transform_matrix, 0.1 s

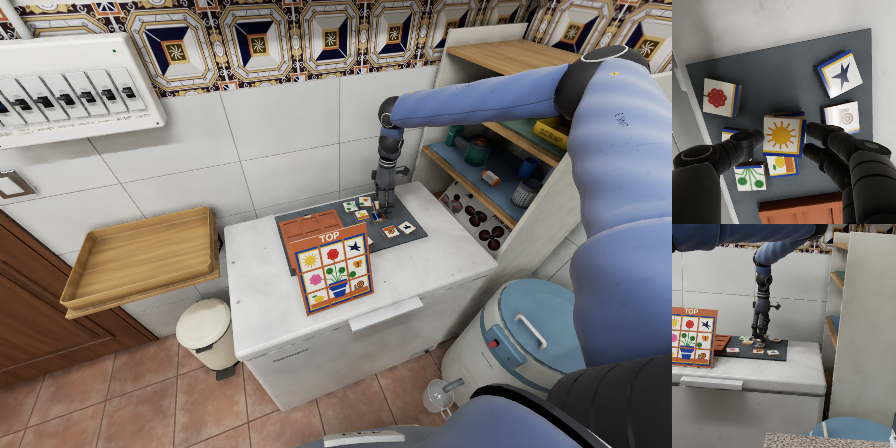R 843 -392 75, 1 0 -100, -99 15 -1, 51, tips 0 -37 176, 15 36 178, -15 36 178. Base. Camera 136 -28 757, 68 -18 -72, -25 -97 0
matrix: -0.151 -0.989 0.006 0.843 -0.989 0.151 0.000 -0.392 -0.001 -0.006 -1.000 0.075; gripper: 0.051; thumb: 0.000 -0.037 0.176; index: 0.015 0.036 0.178; middle: -0.015 0.036 0.178
base: 0.000 0.000 0.000

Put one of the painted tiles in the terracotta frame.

matrix: -0.370 -0.929 0.004 0.844 -0.929 0.370 0.000 -0.332 -0.001 -0.004 -1.000 0.075; gripper: 0.036; thumb: 0.000 -0.030 0.174; index: 0.015 0.030 0.177; middle: -0.015 0.030 0.177
